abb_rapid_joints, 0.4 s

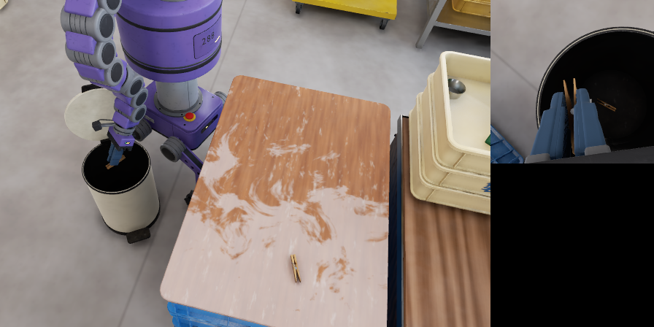R joints 94 34 -9 28 17 -22 -154, 28 -390 436, -9 -51 -86, -92 36 -12, 11. Torso joints 7. Base. Camera 805 -866 1607, -28 51 -81, 83 55 6
MoveAbsJ [93.6,34.3,-9.3,28.5,17.2,-22.2,-154.4], vmax, fine, tool0;
g_MoveTo 11.0;
Set_torso [6.5];
Set_base [0.0,0.0,0.0];

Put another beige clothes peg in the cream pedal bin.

MoveAbsJ [97.2,35.9,-6.8,27.4,14.3,-22.6,-155.7], vmax, fine, tool0;
g_MoveTo 36.0;
Set_base [0.0,-0.2,0.0];
